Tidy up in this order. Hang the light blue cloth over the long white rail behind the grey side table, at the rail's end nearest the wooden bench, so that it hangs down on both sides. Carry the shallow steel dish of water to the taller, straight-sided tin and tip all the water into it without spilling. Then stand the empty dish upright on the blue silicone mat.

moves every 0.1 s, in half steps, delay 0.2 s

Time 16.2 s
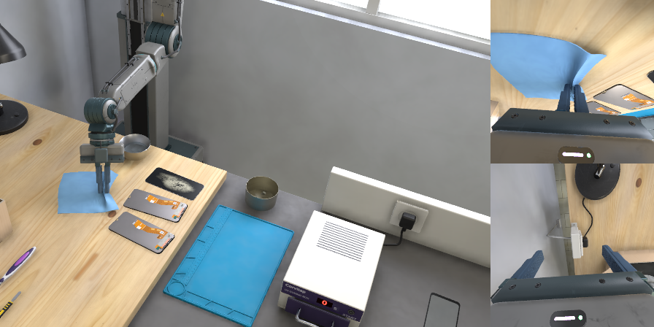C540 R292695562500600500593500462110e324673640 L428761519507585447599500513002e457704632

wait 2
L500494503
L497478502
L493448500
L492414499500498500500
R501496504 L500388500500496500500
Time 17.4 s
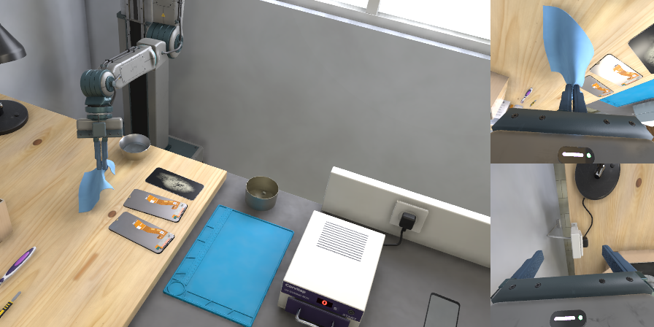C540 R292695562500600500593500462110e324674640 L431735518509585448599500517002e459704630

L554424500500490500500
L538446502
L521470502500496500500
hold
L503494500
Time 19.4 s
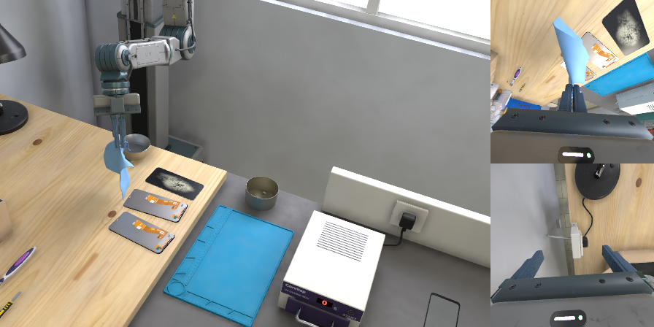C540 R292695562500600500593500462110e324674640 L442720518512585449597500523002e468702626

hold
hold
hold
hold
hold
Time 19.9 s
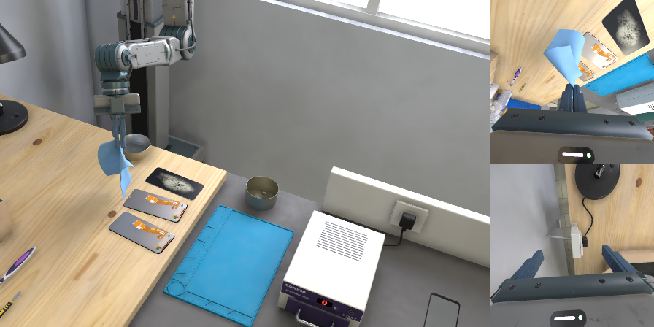C540 R292695562500600500593500462110e324674640 L442720518512585449597500523002e468702626

hold
hold
hold
hold
hold
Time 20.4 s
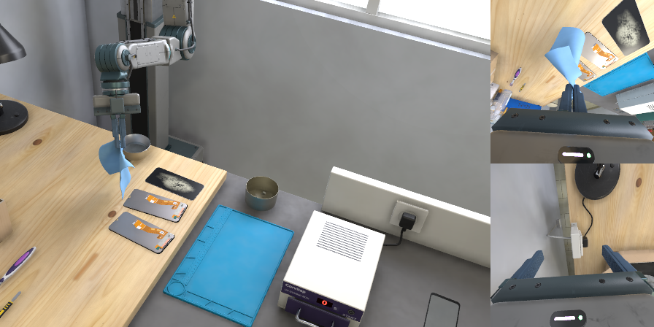C540 R292695562500600500593500462110e324674640 L442720518512585449597500523002e468702626

hold
hold
hold
L512496503500498500500
L530496503500494500500
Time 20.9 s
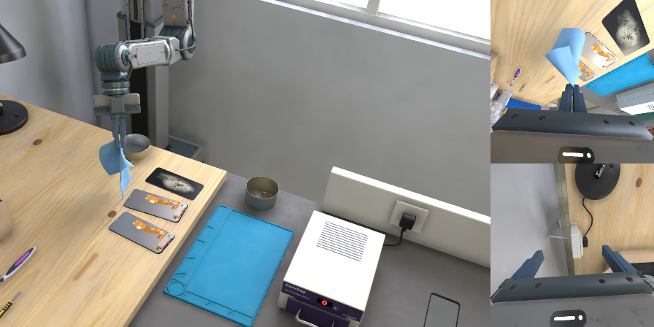C540 R292695562500600500593500462110e324674640 L442720518512585449597500523002e468702626

L562494504499486498500
L594494503499480498500
L627492504499474498500
L651490503499470498500
L664490504499466498500
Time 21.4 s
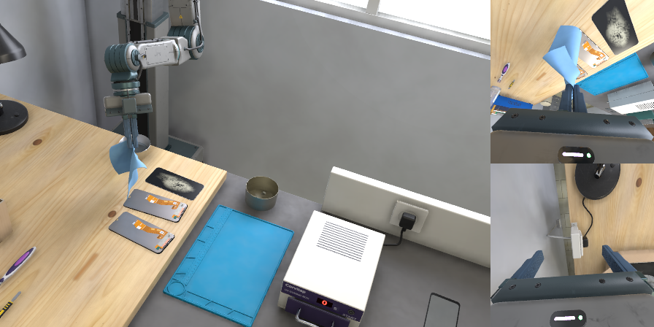C540 R292695562500600500593500462110e324674640 L455719518518585450595500533002e479701626

L670490504499466498500
L668490506499466498500
L669488507498466497500
L669488507498464497500
L669488507498464497500
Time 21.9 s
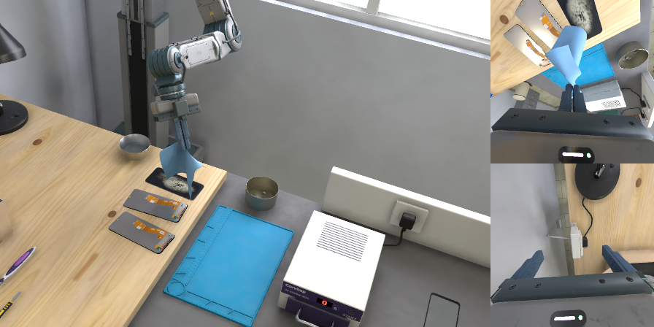C540 R292695562500600500593500462110e324674640 L489718519530584455584499554002e507692626

L667488504497464500500
L664488504497466500500
L663490502499468498500
L660490499499470498500
L661492496499472498500
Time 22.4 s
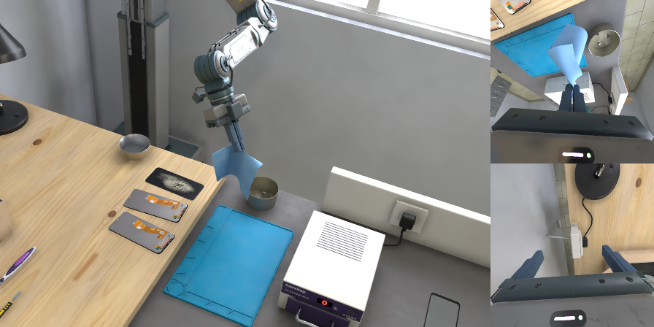C540 R292695562500600500593500462110e324674640 L524717520541583463568499573002e530676627

L658494493499474498500
L656496489498476497500
L652498487498478497500
L650498484499478498500
L646500482499480498500
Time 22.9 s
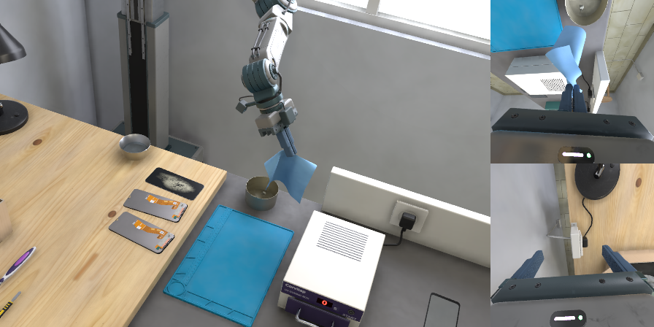C540 R292695562500600500593500462110e324673640 L557717518548583470554499584002e539664625

L645500478497482500500
L642502477499484498500
L636504482499486498500
L624506493499486498500
L602506517499490498500
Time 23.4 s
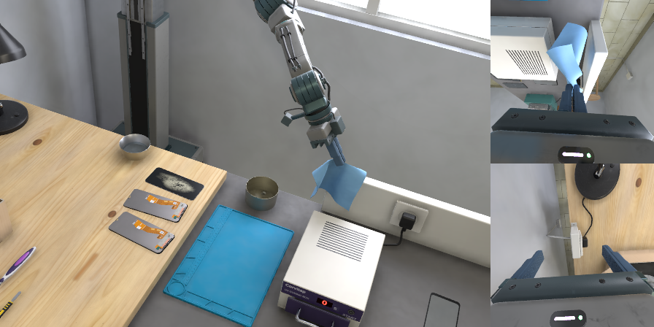C540 R292695562500600500593500462110e324674640 L587718513551582476542500591002e535659613

L580506538
L558508559
L543512572499498498500
L532524574
L524532567
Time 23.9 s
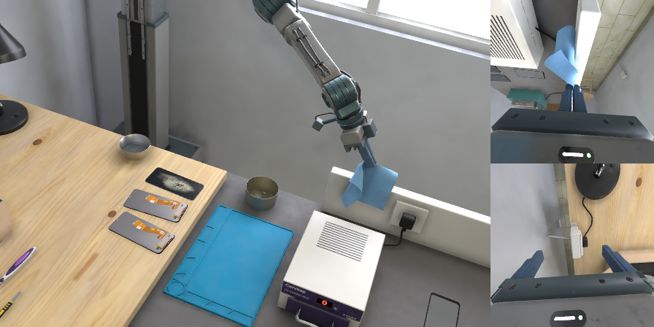C540 R292695562500600500593500462110e324674640 L604720520553582478538500593002e537656613

L517544550
L510548535
L505548521
L501538512
L499522506
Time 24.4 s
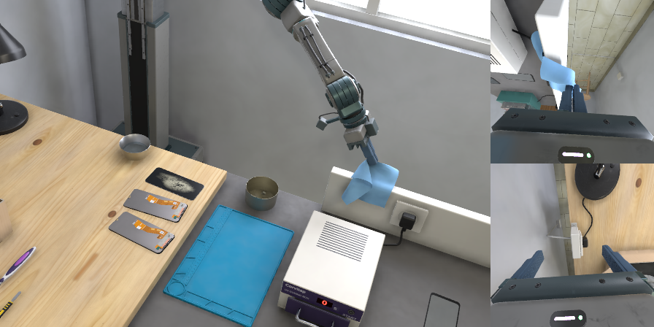C540 R292695562500600500593500462110e324673640 L608729530553582479537500593002e541658620

hold
L499500506
hold
hold
hold
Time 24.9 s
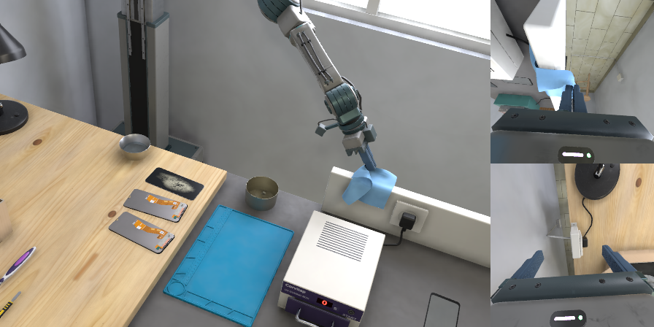C540 R292695562500600500593500462110e324673640 L608733530553582479537500593002e539659619

hold
hold
L495492504
L494492505
hold
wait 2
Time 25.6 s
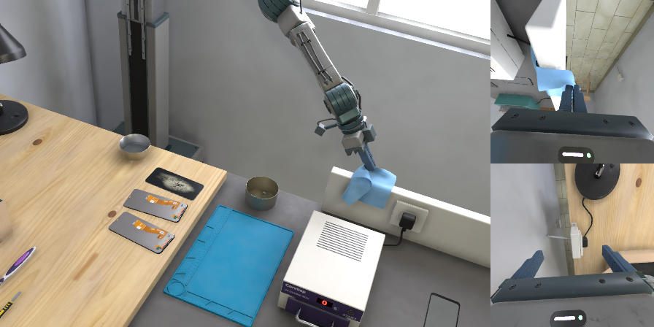C540 R292695562500600500593500462110e324673640 L608733530553582478537500593002e540659619

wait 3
L502498509
L503502515
L506504518
L506506518
L502502513
L500500510
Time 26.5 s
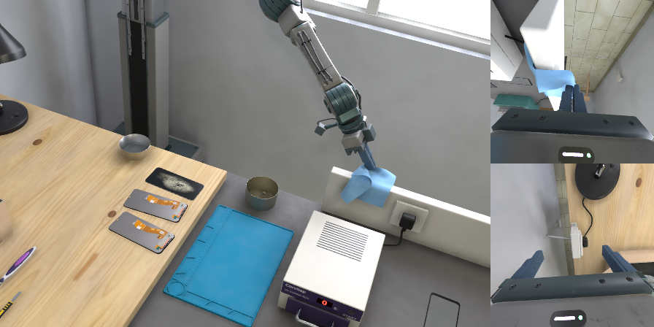C540 R292695562500600500593500462110e324673640 L609734532553582479537500593002e541659621

hold
hold
hold
hold
hold
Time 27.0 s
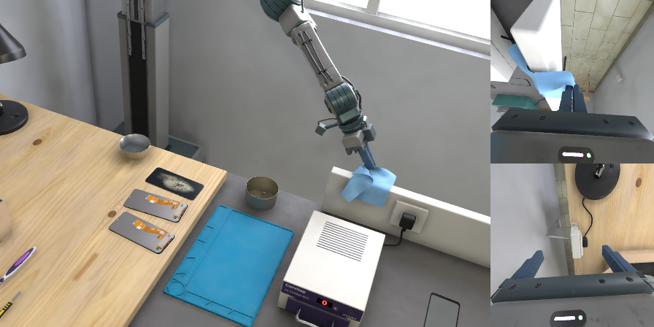C540 R292695562500600500593500462110e324673640 L609734533553582479537500593002e541659622

hold
hold
hold
hold
hold
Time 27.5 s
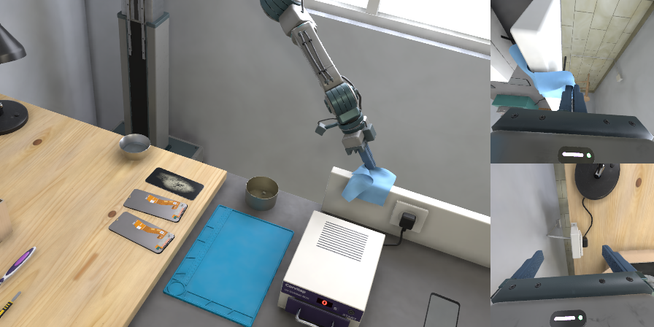C540 R292695562500600500593500462110e324673640 L609734533553582479537500593002e541659622

hold
hold
hold
hold
L498496504500500500524
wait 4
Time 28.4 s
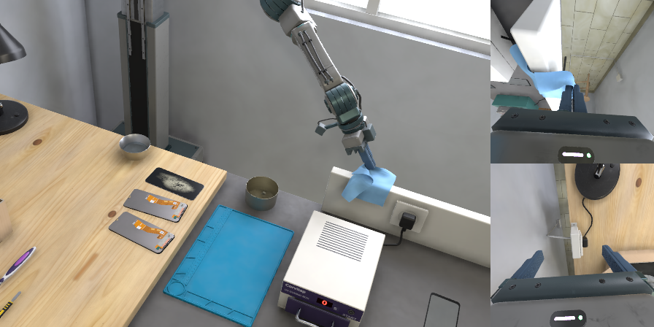C540 R292695562500600500593500462110e324673640 L609734533553582479537500593002e541659622

hold
hold
hold
L500494503
L498484504
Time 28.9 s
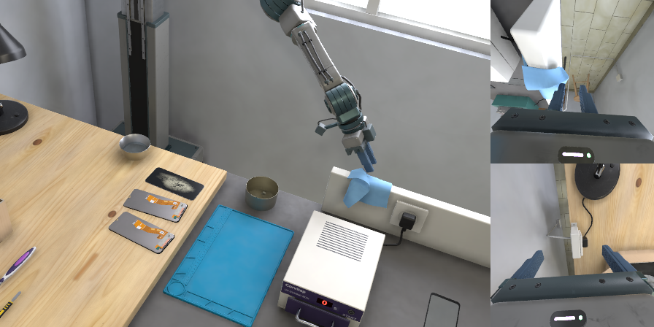C540 R292695562500600500593500462110e324673640 L609734533553582479537500593026e541659622

L494472505
L483454510
L472444516
L455444523
L440454529
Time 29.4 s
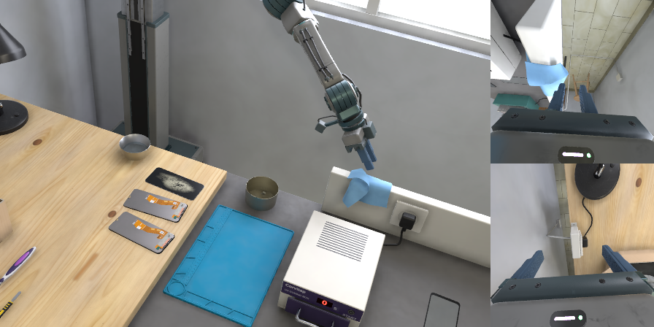C540 R292695562500600500593500462110e324673640 L608730533553582479537500593026e546656626

L439470528
L448482524
L467492516
L484494509
hold
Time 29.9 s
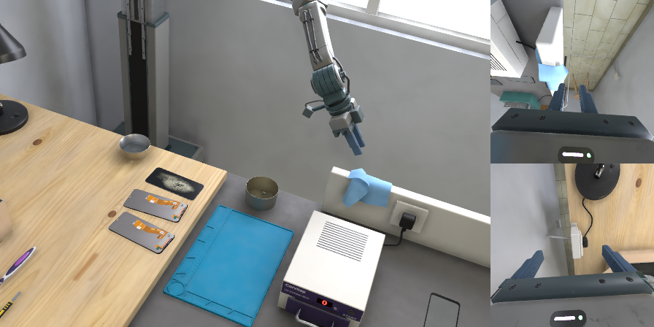C540 R292695562500600500593500462110e324673640 L597723537554582479537500593026e554646634

hold
hold
hold
hold
L490498507500504500540
L480502510500508500540
